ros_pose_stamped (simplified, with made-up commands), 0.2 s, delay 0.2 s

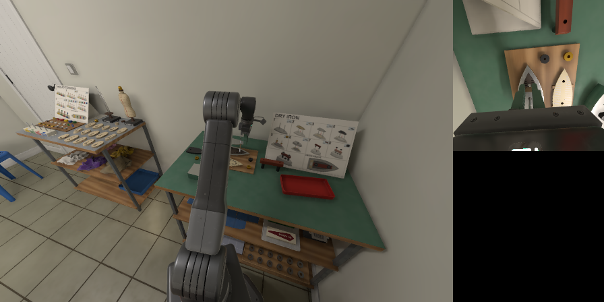R 616 -352 108, 0 0 -100, -84 54 0, 13. Camera -84 -26 603, 77 -23 -60, -28 -96 0
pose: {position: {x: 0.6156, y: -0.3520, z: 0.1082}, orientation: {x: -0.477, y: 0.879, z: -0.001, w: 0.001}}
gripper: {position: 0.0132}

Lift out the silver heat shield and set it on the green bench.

pose: {position: {x: 0.6133, y: -0.3518, z: 0.1759}, orientation: {x: -0.477, y: 0.879, z: 0.001, w: 0.001}}
gripper: {position: 0.0000}
